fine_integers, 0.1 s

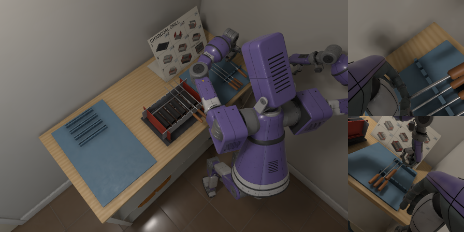R 321 -288 252, 0 0 -100, 82 57 0, 28, tips 15 25 124, 23 69 125, 6 68 125, -10 40 66. L 562 -61 123, -16 28 -95, -47 82 32, 0, tips 18 -38 106, 20 -51 108, 7 -45 63, -10 -42 56. Base. Camera -273 512 1222, 44 -12 -89, -24 -97 1
32080,-28751,25215,-14477,-27842,18,2791,1473,2543,12434,2350,6859,12502,622,6809,12501,-985,4013,6563,56217,-6147,12287,7728,-29210,-4771,0,1758,-3793,10599,1983,-5142,10819,653,-4486,6260,-994,-4235,5633,0,0,0

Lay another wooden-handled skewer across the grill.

32073,-28696,25227,-14483,-27844,38,2801,1484,2521,12436,2348,6865,12500,619,6847,12507,-983,4012,6573,53629,-2203,15367,7675,-29223,-4065,0,1884,-4853,10035,2095,-4135,10130,653,-4488,6250,-991,-4217,5644,-3,1,0
